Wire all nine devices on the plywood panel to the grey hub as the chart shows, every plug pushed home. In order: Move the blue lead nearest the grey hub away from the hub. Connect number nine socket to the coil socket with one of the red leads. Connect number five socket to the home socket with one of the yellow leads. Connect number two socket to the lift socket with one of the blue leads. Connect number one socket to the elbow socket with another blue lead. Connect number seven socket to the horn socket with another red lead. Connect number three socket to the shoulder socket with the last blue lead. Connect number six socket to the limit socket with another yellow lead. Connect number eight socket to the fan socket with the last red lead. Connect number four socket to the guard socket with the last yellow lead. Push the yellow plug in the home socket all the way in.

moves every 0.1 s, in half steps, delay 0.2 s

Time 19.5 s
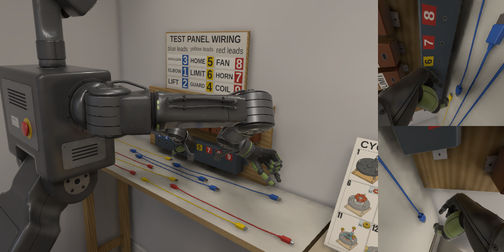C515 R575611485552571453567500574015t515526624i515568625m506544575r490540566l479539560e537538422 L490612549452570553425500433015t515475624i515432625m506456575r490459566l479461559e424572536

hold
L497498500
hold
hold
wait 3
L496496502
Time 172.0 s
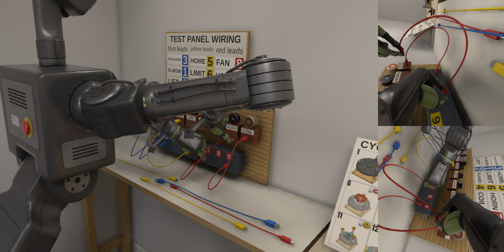C515 R534578496564571530458499591001t515536624i516558626m507545563r490543556l478542550e536518392 L514610531549572549428503569001t515465624i516443625m507455563r490457556l478459551e413539554

L507500504
L505498504
L502496507
hold
Rt501510497i502489496
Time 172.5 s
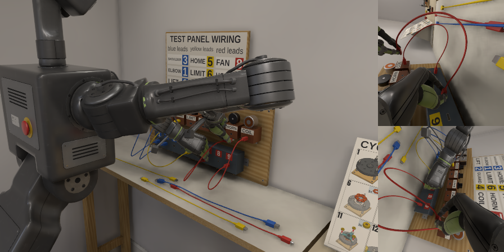C515 R534578496564571530458499591001t515536624i516558626m507545563r490543556l478542550e536518392 L516610532549571549428502569000t516464624i516443625m507455563r490457556l478459551e415539553

hold
hold
hold
hold
hold
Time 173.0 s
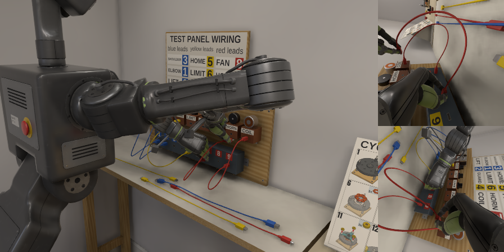C515 R534578496564571530458499591001t515535624i516557625m507545563r490543556l478542550e536518392 L516610532550571549428502570001t516464624i516442625m507455563r490457556l478459551e415539553

hold
L499500504500500500500
L501500508502502501500t501480492i504521492m500501501r500501501l500500501
L501498514502506504500t503467483i507533482
L503498515t504462478i508538476
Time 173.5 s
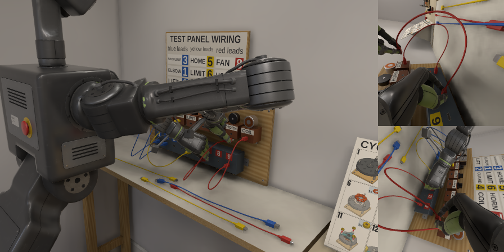C515 R533578496564571530458499591001t515535624i516557625m507545563r490543556l478542550e536518392 L516610533550572549428502570001t516464624i516442625m507455563r490457556l478459551e415539553

L504498519502502501500i509539476r500499500
L504498519504502501500t504463479m500499499r500499499l500500499
L505498522504500501500
L505500525t503464480
L505498525503498500500
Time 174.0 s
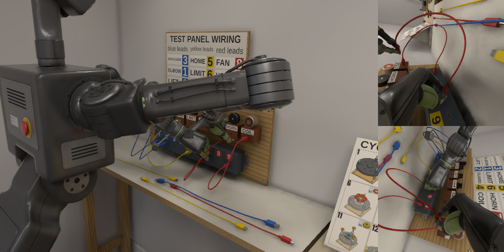C515 R533578496564571530458499591001t515535624i516557625m507545563r490543556l478542550e536518392 L517610534550572547432499573000t517462623i516442625m507455564r490457557l478459551e417535552

L508500525
L509504521
L507500519
L509496521
L506498521
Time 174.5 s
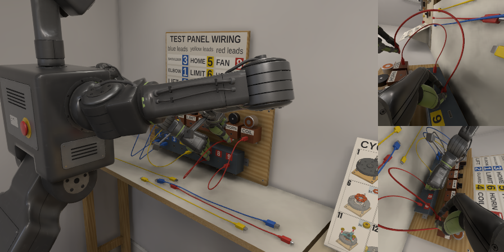C515 R533578496564571530458499591001t515535624i516557625m507545563r490543556l478542550e536518392 L517610535550572547432499574000t516461623i516441626m507455563r490457556l478459551e418534551

L503500518
L499500510501496498500
L497500503500494497500
L499498502
Lt505464479i509540475
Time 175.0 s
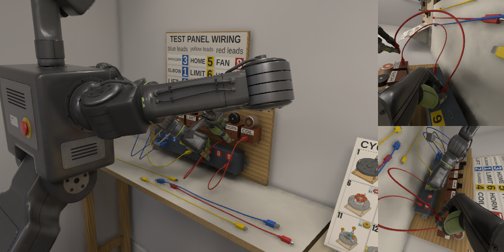C515 R533578496564571530458499591001t515535624i516557625m507545563r490543556l478542550e536518392 L517610534550572548432499573000t516461623i516442626m507455563r490457556l478459551e418534551

hold
hold
L499498504t504472486i507532483
Lt501490496i502512496
Lt500501500i500499500
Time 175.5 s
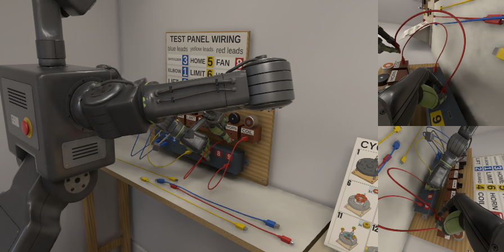C515 R534578496564571530458499591001t515535624i516557625m507545563r490543556l478542550e536518392 L517610534550572548431499572000t515462623i516442625m507455563r490457556l478459551e417535552

Lt500503500i500497500
Lt500504500i499495500
Lt499511500i499490499m500502503r500502503l501501504
Lt499510501i499491499m500501504r500503504l501501503
Li500496500m500501507r500500505l501502506
L494494495t500502501m500500506r500501503l500500503
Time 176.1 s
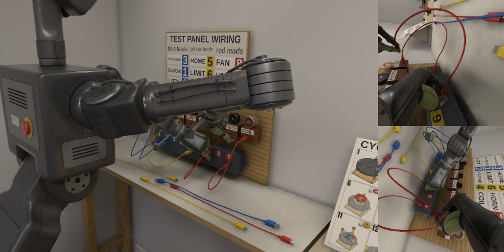C515 R534578496564571530458499591001t515535624i516557625m507545563r490543556l478542550e536518392 L517610535549572549430499572008t515468623i515435625m507455564r490458557l478459552e417535552

L480474483m500500503r500500502l500500503
R497496500500498500500 L464454472500498500500m500500502r500500502l500500502
R497492500500494500500 L449450470500486500500i500501500m500501503r500499503e471468512
R497488503502488501500e498504490 L443454475500474500500r500500502
R498490509500484503500e500504494 L440458481501466498500m499500502r500500502l501500501
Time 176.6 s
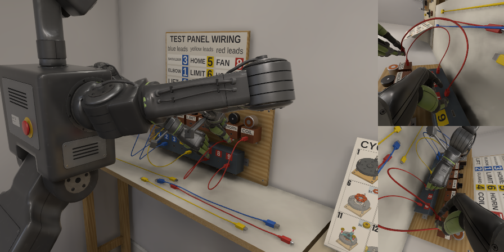C515 R534578496563571530457499590001t515535624i516557625m507545563r490543556l478542550e536518392 L514605532549572549430499571016t514475624i515431625m507456571r490459562l478460557e414532553

R497490516502484501500e500496503 L442460485501462498500
R496494526502484501500e501492517 L444464486500462500500m500499501r500501501
R497496531502484501500 L445462488500462500500r500501501
R497500531502482501500e502490525 L448460487500462500500
R497502529500482503500e502492525 L449460489500464500500
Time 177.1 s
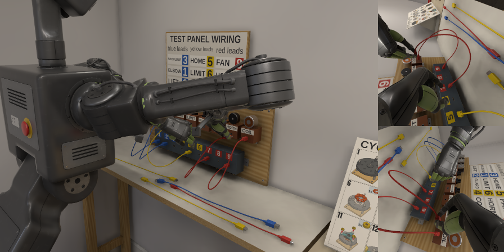C515 R533576500558572539446498584001t515535624i516557625m507545563r490543556l478542550e536518392 L498594526533572562412500547015t515474624i515431626m506457574r490459565l479461559e409529555

R499504526500482503500e500484528 L451460490503462500500
R499504523502482501500e497478531 L454462490503462500500
R499504520502484501500e495474530 L457466489500466500500
R500502518502488501500e494474532 L462470492500470500500
R501498514e498490521 L475478495502478501500
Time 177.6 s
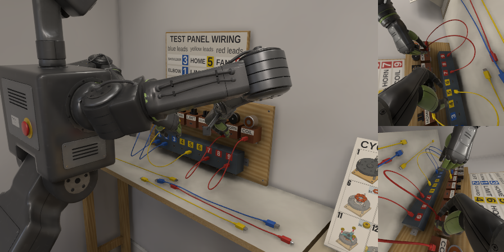C515 R533577508549572549432496573001t515535624i516557625m507545563r490543556l478542550e536514399 L483583524510571570401501513016t515474624i515431626m507456574r490460566l479460559e413525553

R499498507500496500500 L487488497502488501500
L494494498500494500500
hold
hold
hold
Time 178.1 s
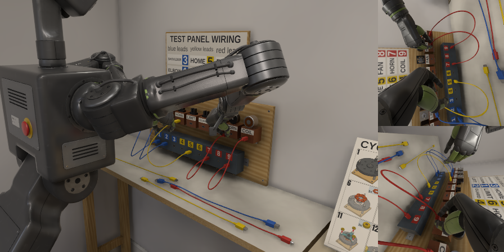C515 R534578512545572552428495569001t515535624i516557625m507545563r490543556l478542550e535511403 L477579523498571570400501497016t515474624i515431626m507456574r490460566l479460559e416522551

hold
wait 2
R501500498502500494500e502504501
R504502498503502490500e502506501
R502502504
R501502508501500498500e504510508
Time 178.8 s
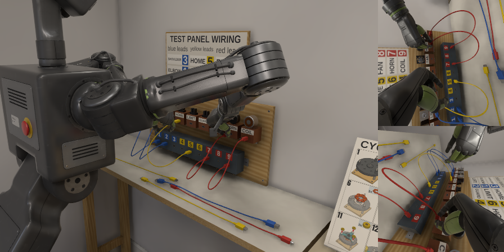C515 R535578511547571553428497569001t515535624i516557625m507545563r490543556l478542550e535512402 L477579523498571570400501496016t515474624i515431626m507456574r490460566l479460559e417522551

R501500511e504512508
R501500508e502510510
R502498507e502508507
R503496505e502506504
hold
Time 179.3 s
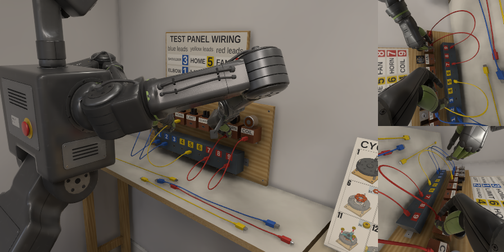C515 R536579514548570553428497569001t516535624i516557625m507545563r490543556l478542550e536514403 L477579523498571570400501496016t515474624i515431626m507456574r490460566l479460559e417523551

hold
hold
hold
hold
hold
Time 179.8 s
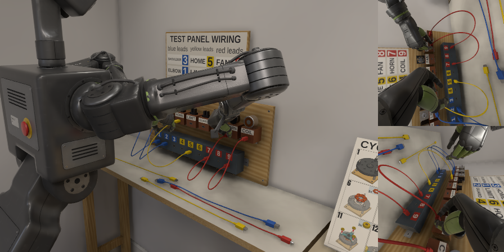C515 R536578514548570553428497569001t516535624i516557625m507545563r490543556l478542550e536515404 L477579523498571570400501496016t515474624i515431626m507456574r490460566l479460559e417523551

R505500504497496497500t501521492i503480492m500500501r500499501l501499501e500500506
R509500505497492497500t503533483i506468482l501499502e501500508
R509498508497494497500t504539478i508463477l500500501e502508507
R511498509t504539478i509461476
R514498509500498497500i508461475m500500499r500501499
R515498510500498497500t503537479l500500499
